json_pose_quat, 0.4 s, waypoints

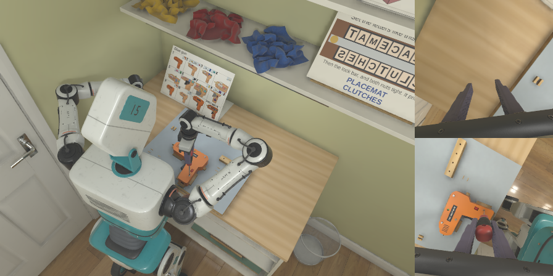R 329 -108 215, -1 0 -100, -99 -15 0, 32. L 515 270 92, 0 0 -100, 53 -85 0, 55. Base. Camera -336 -453 1342, 56 22 -79, 42 -91 4
{"right": {"position": [0.329, -0.108, 0.215], "rotation": [0.001, 0.759, -0.651, -0.003], "gripper": 0.032}, "left": {"position": [0.515, 0.270, 0.092], "rotation": [0.000, 0.961, 0.278, 0.001], "gripper": 0.055}, "base": [0.000, 0.000, 0.000]}

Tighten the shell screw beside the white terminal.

{"right": {"position": [0.329, -0.108, 0.221], "rotation": [0.001, 0.906, -0.424, -0.002], "gripper": 0.022}}
